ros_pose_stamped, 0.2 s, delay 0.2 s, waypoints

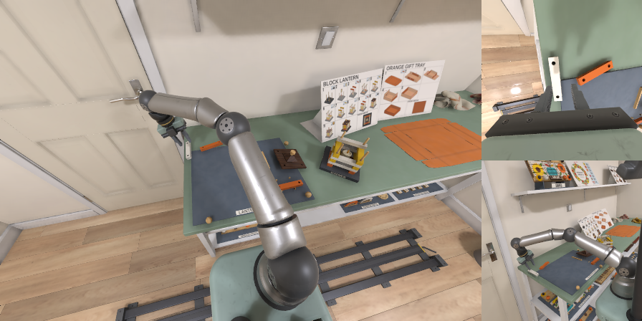R 625 268 71, 0 -30 -95, 2 -95 30, 37. Base. Camera 8 133 589, 64 -15 -75, -22 -98 0
pose: {position: {x: 0.6246, y: 0.2679, z: 0.0709}, orientation: {x: 0.988, y: 0.012, z: -0.002, w: 0.152}}
gripper: {position: 0.0369}
base: {forward: 0.0000, left: 0.0000, turn_left: 0.000}

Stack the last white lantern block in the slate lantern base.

pose: {position: {x: 0.6260, y: 0.2682, z: 0.0633}, orientation: {x: 0.989, y: 0.010, z: 0.001, w: 0.150}}
base: {forward: 0.0000, left: -0.0002, turn_left: 0.000}
